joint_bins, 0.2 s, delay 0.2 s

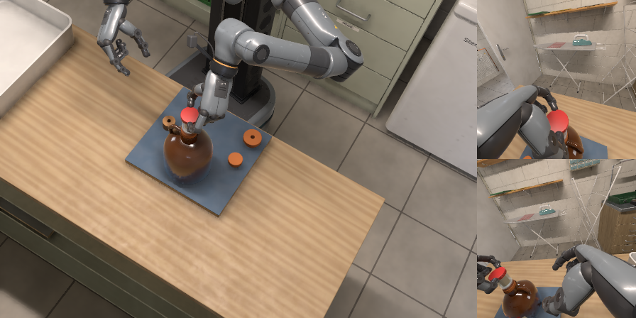R joints 100 47 -74 97 -98 47 -82, 523 168 295, -9 71 -70, 99 1 -11, 35, tips 17 11 123, 27 81 125, 6 44 74, -13 40 67. L joints 9 77 22 114 -117 91 -99, 521 360 262, 33 -35 -88, -60 -79 8, 24, tips 17 -18 108, 26 -73 109, 6 -45 63, -13 -42 56. Torso joints 577. Camera 1087 875 1476, -41 -26 -88, -68 73 10

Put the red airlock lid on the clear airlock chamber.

128 128 128 128 128 128 128 92 128 128 128 128 128 128 128 128 128 128 128 128 127 128 128 128 128 127 128 64 127 133 129 129 123 129 128 128 128 128 128 128 128
